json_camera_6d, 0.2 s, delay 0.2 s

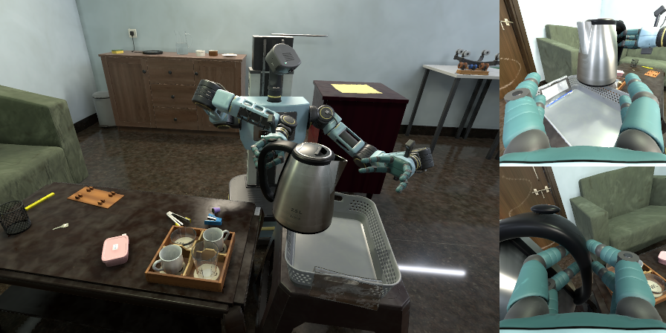R 40 -19 791, -39 54 -75, -90 -3 44, 14, tips 16 -18 131, 19 12 130, -19 20 131, -19 -9 130. L 408 24 838, -85 23 -47, -52 -41 74, 112, tips 19 66 131, 19 -66 131, -19 -66 131, -19 66 131. Base. Camera 1117, 2 -88 -47
{"right": {"position": [0.040, -0.019, 0.791], "rotation": [-0.215, -0.842, -0.495, -0.896, -0.031, 0.443], "gripper": 0.014, "thumb": [0.016, -0.018, 0.131], "index": [0.019, 0.012, 0.130], "middle": [-0.019, 0.020, 0.131], "ring": [-0.019, -0.009, 0.130]}, "left": {"position": [0.408, 0.024, 0.838], "rotation": [0.023, -0.880, -0.474, -0.524, -0.414, 0.744], "gripper": 0.112, "thumb": [0.019, 0.066, 0.131], "index": [0.019, -0.066, 0.131], "middle": [-0.019, -0.066, 0.131], "ring": [-0.019, 0.066, 0.131]}, "base": [0.000, 0.000, 0.000]}

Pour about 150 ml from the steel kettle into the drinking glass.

{"right": {"position": [-0.078, -0.039, 0.814], "rotation": [-0.218, -0.855, -0.470, -0.831, -0.091, 0.550], "gripper": 0.000, "thumb": [0.019, 0.015, 0.112], "index": [0.018, -0.023, 0.105], "middle": [-0.020, -0.027, 0.098], "ring": [-0.020, 0.024, 0.106]}, "left": {"position": [0.408, 0.024, 0.839], "rotation": [0.023, -0.880, -0.474, -0.524, -0.414, 0.744], "gripper": 0.112, "thumb": [0.019, 0.066, 0.131], "index": [0.019, -0.066, 0.131], "middle": [-0.019, -0.066, 0.131], "ring": [-0.019, 0.066, 0.131]}, "base": [0.000, 0.000, -0.001]}
